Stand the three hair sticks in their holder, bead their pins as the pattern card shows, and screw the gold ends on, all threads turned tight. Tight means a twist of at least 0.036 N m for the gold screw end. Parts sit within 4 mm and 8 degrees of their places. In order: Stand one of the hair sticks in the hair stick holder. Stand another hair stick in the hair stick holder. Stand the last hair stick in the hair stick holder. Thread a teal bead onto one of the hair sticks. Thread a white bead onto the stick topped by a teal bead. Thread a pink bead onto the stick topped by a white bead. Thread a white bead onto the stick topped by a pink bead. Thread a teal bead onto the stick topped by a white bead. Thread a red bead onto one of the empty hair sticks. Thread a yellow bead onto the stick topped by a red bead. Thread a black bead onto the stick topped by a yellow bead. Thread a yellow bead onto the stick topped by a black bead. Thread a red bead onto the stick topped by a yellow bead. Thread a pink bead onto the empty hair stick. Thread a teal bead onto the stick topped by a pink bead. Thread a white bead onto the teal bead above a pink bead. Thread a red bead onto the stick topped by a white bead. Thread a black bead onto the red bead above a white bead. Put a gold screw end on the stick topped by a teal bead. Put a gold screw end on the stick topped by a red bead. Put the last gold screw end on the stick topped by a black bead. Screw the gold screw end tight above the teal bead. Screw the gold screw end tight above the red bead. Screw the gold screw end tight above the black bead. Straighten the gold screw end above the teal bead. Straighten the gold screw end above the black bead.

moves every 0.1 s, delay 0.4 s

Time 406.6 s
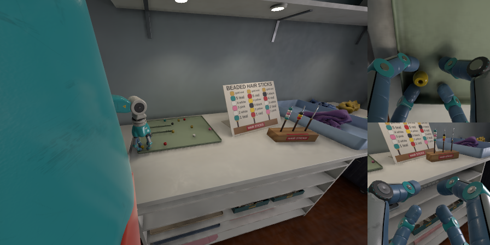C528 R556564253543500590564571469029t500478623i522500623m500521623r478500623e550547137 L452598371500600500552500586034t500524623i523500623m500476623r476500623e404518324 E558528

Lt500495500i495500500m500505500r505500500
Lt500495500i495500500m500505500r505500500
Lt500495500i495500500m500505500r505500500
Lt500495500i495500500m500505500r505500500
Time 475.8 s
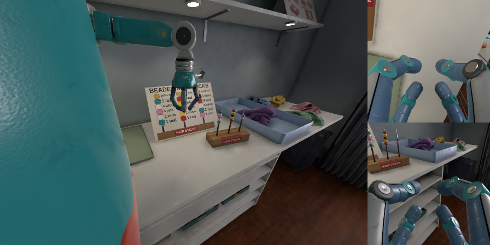C528 R556564254543500590564571469029t500478623i522500623m500521623r478500623e549547137 L502542357500600500600500493026t500520623i520500623m500481623r481500623e430479356 E558528

Le499518498
Le500525497
Le499531495
Le502533494
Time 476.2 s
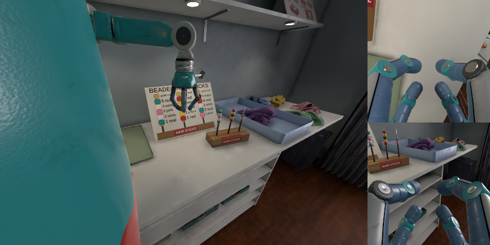C528 R556564254543500590564571469029t500478623i522500623m500521623r478500623e549547137 L502542357500600500600500493026t500520623i520500623m500481623r481500623e430479356 E558528

Le504533493
Le505530493
hold
hold
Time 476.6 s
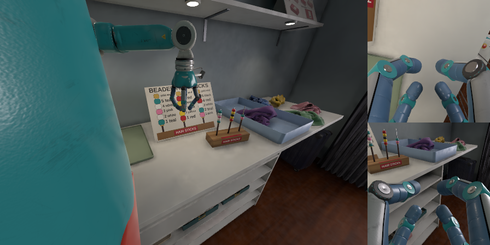C528 R556564254543500590564571469029t500478623i522500623m500521623r478500623e549547137 L502541357500600500600500493026t500520623i520500623m500481623r481500623e430489354 E558528

L484490502500498500500e483479500
L468481504500495500500e466465497
L457475504500494500500e458465490
L454473504500494500500e458472484
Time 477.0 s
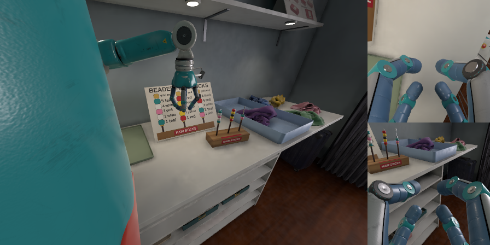C528 R556564254543500590564571469029t500478623i522500623m500521623r478500623e549547137 L502541357500600500600500493026t500520623i520500623m500481623r481500623e431500352 E558528

L452473506500493500500
L451477506500493501500e460487476
L449486506500492501500e461494472
L447496507499491500500e462500468
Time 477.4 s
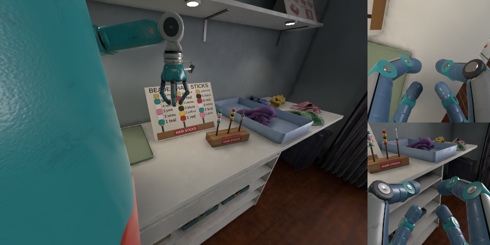C528 R556565254543500590564571469029t500478623i522500623m500521623r478500623e549547137 L491535358500600500600500499026t500520623i520500623m500481623r481500623e420489350 E558528

L447508507500491500500e465501466
L449518507500491501500e469505466
L452523507500491501500
L453525507500492501500e481522468
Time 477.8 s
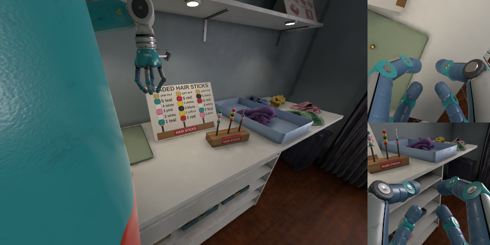C528 R556564254543500590564571469029t500478623i522500623m500521623r478500623e549547137 L470526361500600500599500510026t500520623i520500623m500481623r481500623e402483339 E558528

L456525506500492501500
L463521505500493500500
L478512503
hold
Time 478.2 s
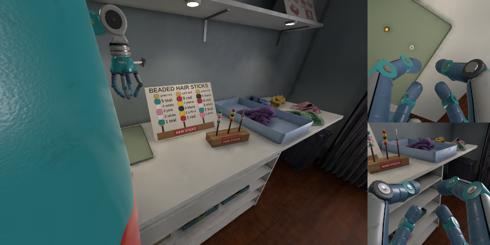C528 R556564254543500590564571469029t500478623i522500623m500521623r478500623e549547137 L448533364500600500597500524026t500520623i520500623m500481623r481500623e388486325 E558528

L500499500500499501500
hold
hold
L498514497500496500500
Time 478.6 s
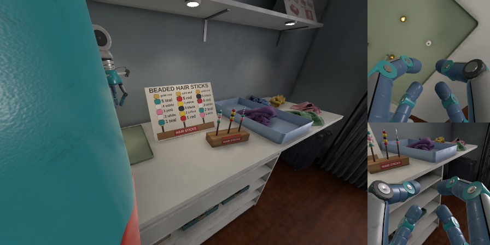C528 R556564254543500590564571469029t500478623i522500623m500521623r478500623e549547137 L433541366500600500595500532026t500520623i520500623m500481623r481500623e383492315 E558528

L497529494500492500500
L496539493500489499500
L495542492501488499500
L495544491501487500500
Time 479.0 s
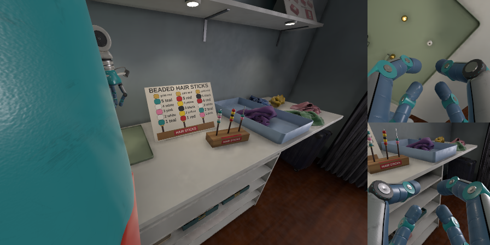C528 R556564254543500590564571469029t500478623i522500623m500521623r478500623e549547137 L432541366499600500594501533026t500520623i520500623m500481623r481500623e383492315 E558528

L495544491500487500500
L495545491500487500500e506526486
L496544491500488500500
L496539492500489500500
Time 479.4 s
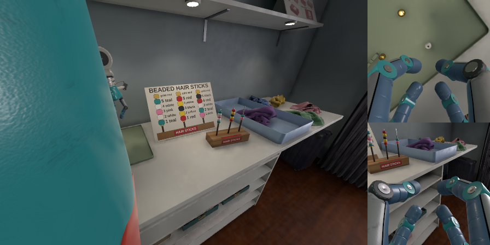C528 R556564254543500590564571469029t500478623i522500623m500521623r478500623e549547137 L431557363500600500588500547026t500520623i520500623m500481623r481500623e383499310 E558528

L496533493501490500500
L498519496
hold
L499499500500500500500
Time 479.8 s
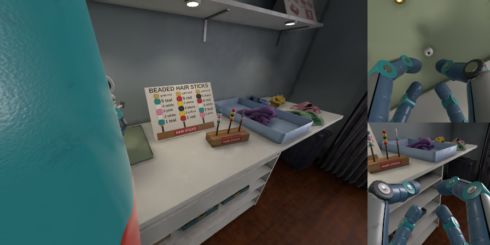C528 R556564254543500590564571469029t500478623i522500623m500521623r478500623e549547137 L429577360500600500578500563026t500520623i520500623m500481623r481500623e385509304 E558528

hold
L500501500
L501509500
L501517500499499500500
